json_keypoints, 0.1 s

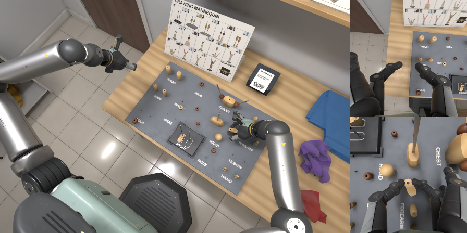R 625 -166 67, -3 50 -86, 100 7 1, 13, tips 0 -17 144, 23 80 144, 0 13 146, -23 79 144. L 590 348 262, 50 -1 -87, -1 -100 0, 27, tips 0 23 145, 23 -102 129, 0 -21 147, -23 -102 129. Base. Camera 304 -163 1049, 22 25 -94, 55 -83 -9
{"right": {"points": [628.5, -226.1, 170.4, 609.1, -166.9, 66.5, 641.6, -164.6, 66.9], "thumb": [0.0, -17.0, 144.2], "index": [23.0, 80.3, 144.1], "middle": [0.0, 13.2, 146.4], "ring": [-23.0, 79.4, 144.5]}, "left": {"points": [529.8, 349.0, 366.3, 589.7, 324.9, 262.5, 590.1, 371.7, 262.3], "thumb": [0.0, 23.3, 144.8], "index": [23.0, -102.4, 129.0], "middle": [0.0, -21.2, 147.0], "ring": [-23.0, -102.4, 129.1]}, "base": [0.0, 0.0, 0.000]}

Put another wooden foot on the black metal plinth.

{"right": {"points": [620.0, -228.6, 177.6, 597.1, -171.9, 73.8, 616.5, -167.3, 74.0], "thumb": [0.0, -4.9, 139.6], "index": [23.0, 78.0, 145.3], "middle": [0.0, -4.8, 137.9], "ring": [-23.0, 79.1, 144.3]}, "left": {"points": [530.1, 349.1, 366.1, 590.0, 324.8, 262.3, 590.4, 372.0, 262.1], "thumb": [0.0, 23.5, 144.8], "index": [23.0, -102.4, 128.9], "middle": [0.0, -21.3, 146.9], "ring": [-23.0, -102.1, 129.4]}, "base": [0.2, 0.0, 0.000]}
